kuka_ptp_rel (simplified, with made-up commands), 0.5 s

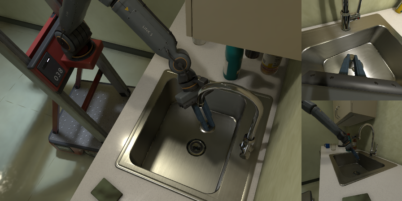R joints 19 27 104 -47 19 64, 755 -298 816, 45 -41 -80, -67 -74 0, 17. Torso joints 450. Camera 791 -806 1743, -25 51 -82, 96 25 -13

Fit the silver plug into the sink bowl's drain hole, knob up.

PTP_REL {A1 2.11, A2 4.35, A3 2.66, A4 -19.66, A5 -0.10, A6 25.31}
GRIP(0.0)
